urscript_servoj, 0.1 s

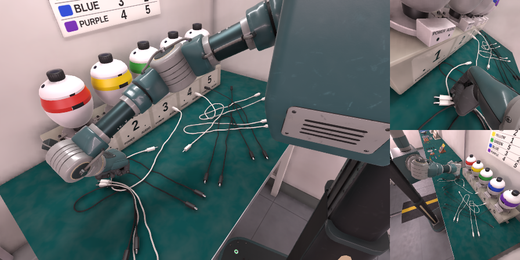R joints 64 -7 -102 58 -127 104 -12, 521 69 20, 17 0 -99, -3 -100 0, 0, tips 21 45 80, 17 48 125, 6 43 74, -10 40 66, -22 38 59. Torso joints 773. Base. Camera 92 348 538, 34 -70 -62, -91 -41 -3
servoj([1.1236, -0.1287, -1.7783, 1.0152, -2.2110, 1.8119, -0.2154])
rq_move(255)
set_thumb([0.021, 0.045, 0.080])
set_index([0.017, 0.048, 0.125])
set_middle([0.006, 0.043, 0.074])
set_ring([-0.010, 0.040, 0.066])
set_little([-0.022, 0.038, 0.059])
set_torso([0.773])
set_base([0.000, 0.000, 0.0000])

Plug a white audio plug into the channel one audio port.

servoj([1.1220, -0.1309, -1.7801, 1.0072, -2.2123, 1.8066, -0.2187])
set_thumb([0.022, 0.045, 0.081])
